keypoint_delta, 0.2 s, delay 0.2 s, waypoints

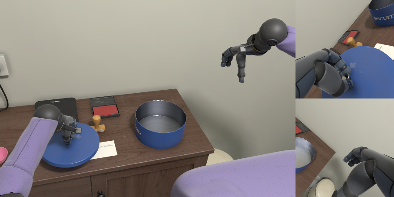R 314 466 815, 0 100 0, -28 0 96, 83, tips 17 -11 104, 26 92 107, 7 92 107. L -222 694 697, 0 100 1, -2 1 -100, 10, tips 17 -27 105, 26 -53 106, 7 -53 106. Camera 784, 4 59 81, 100 -6 0

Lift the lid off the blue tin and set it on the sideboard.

R501500500499500499499500499 L496535497499500511498500490t503477491i500516492m500509496
